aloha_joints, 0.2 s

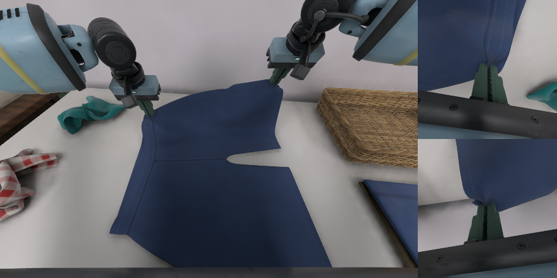R joints 145 37 -99 89 -94 78 -127, 658 -203 181, 44 1 -90, -1 100 1, 3. L joints 140 36 -101 93 91 -81 56, 607 192 100, 21 1 -98, -1 100 1, 3. Torso joints 271. Base. Head 0 50. Camera 232 0 406, 64 0 -77, 0 -100 0
[2.440, 0.634, -1.761, 1.619, 1.596, -1.411, 0.985, 0.03, 2.538, 0.641, -1.720, 1.556, -1.648, 1.354, -2.214, 0.03, 0.271, 0.000, 0.000, 0.000, -0.002, 0.872]

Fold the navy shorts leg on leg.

[2.464, 0.652, -1.755, 1.674, 1.580, -1.422, 1.022, 0.01, 2.582, 0.684, -1.701, 1.652, -1.648, 1.387, -2.164, 0.00, 0.271, 0.000, 0.000, 0.000, -0.002, 0.872]
